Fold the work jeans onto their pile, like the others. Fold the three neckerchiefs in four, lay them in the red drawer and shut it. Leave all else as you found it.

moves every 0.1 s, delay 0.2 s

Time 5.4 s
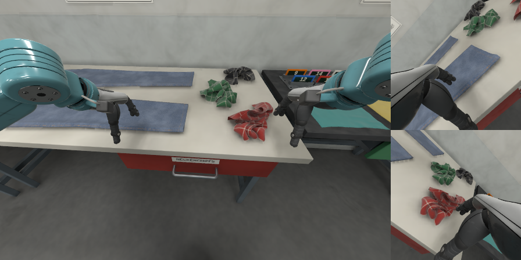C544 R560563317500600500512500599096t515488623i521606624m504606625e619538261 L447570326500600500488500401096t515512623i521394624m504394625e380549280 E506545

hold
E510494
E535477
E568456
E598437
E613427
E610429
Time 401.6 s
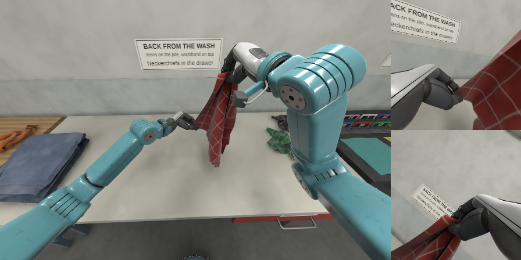C542 R523538345479574564486433572000t517544622i523557625m505553623e577579293 L498594360580559509502513401000t514455622i521445626m503453624e413594279 E500542

R505512504496497501500 L472491498504499510500
R506511504495497501500 L473490497504499510500
R505512504495496501500 L475489497504499510500e479487499
R505512504496496501500 L477487496504499510500e481486499
R505513504495497501500 L478484496505499510500e483486499
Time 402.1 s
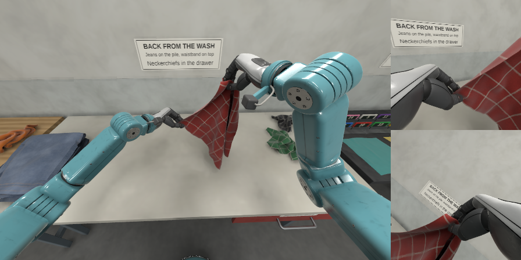C542 R525544347475578557483438576000t517544622i523557625m505553623e580582290 L484591359570570516502520402000t514455622i521445626m503453624e405590278 E500542

R506513505495497501500 L478481495505498511500
R505514505495496501500 L479478494505498511500
R506514505495496501500 L482475494504498511500
R506514505495496501500 L487475494504499512500
R507515505495496501500 L492476494505499512500
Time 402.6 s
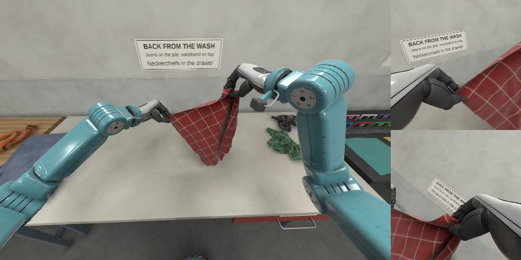C542 R528552349469582548478445581000t517544622i523557625m505553623e584586286 L471580357553581525500530405000t515455622i521445626m503453624e395582279 E500542

R507516505494496501500 L497477494506498513500
R507517506493496501500 L501478495506498514500
R507516506493496501500 L503480495505498514500
R507515505495496501500 L502483496505498512500
R505513504496496501500 L502487497504499510500
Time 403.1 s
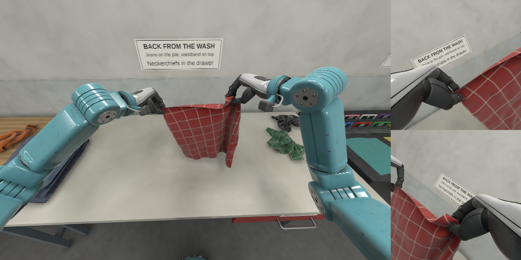C542 R531560352464586536473454585000t517544622i523557625m505553623e587588283 L469569354532588535495539408000t515454622i521445626m503453624e396574285 E500542

R504510503497497501500 L502490498503499508500
R502505502498499500500m500495498 L501494499
R501502501 L500498499501500501500
hold
hold
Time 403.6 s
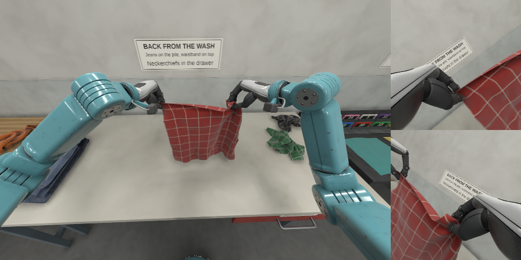C542 R533565353462587530470458585000t517544622i523557625m504553623e588588281 L469565353521589540492542410000t515454622i521445626m503453624e398570289 E500542

hold
hold
hold
hold
hold
